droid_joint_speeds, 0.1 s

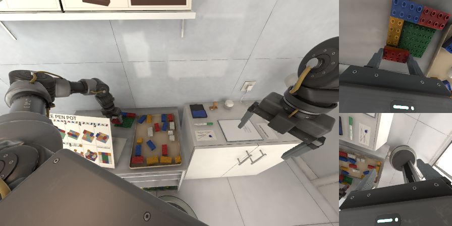R joints 135 24 -103 128 -68 36 -133, 381 -145 404, 0 0 -100, -51 -86 0, 110. L joints 90 66 -121 81 -59 5 -59, 450 587 54, 0 0 -100, 26 -97 0, 62. Torso joints 750. Base. Camera 124 32 686, 63 27 -73, 39 -92 0

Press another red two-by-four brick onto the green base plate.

[0.00, 0.00, 0.00, 0.00, 0.00, 0.00, 0.00, 0.00, -0.11, -0.06, 0.01, -0.05, 0.10, 0.00, 0.02, 0.52, 0.000, 0.000, 0.000, 0.00]
